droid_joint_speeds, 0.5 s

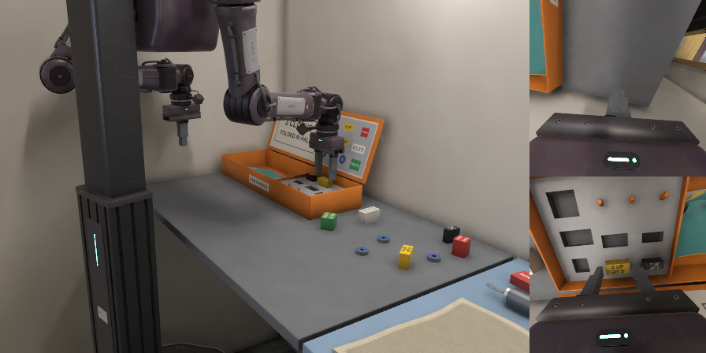R joints 7 -3 -9 80 19 -86 4, 489 -169 878, 0 0 -100, 25 97 0, 53. L joints -38 13 -15 130 38 -91 67, 255 222 952, 0 0 -100, -100 9 0, 0. Torso joints 913. Base. Camera -625 -993 1278, 69 67 -29, 70 -72 1

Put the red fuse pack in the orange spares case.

[0.00, 0.02, -0.03, 0.07, 0.01, -0.07, 0.01, 0.52, 0.00, 0.00, 0.00, 0.00, 0.00, 0.00, 0.00, 0.97, 0.000, 0.000, 0.000, 0.000]
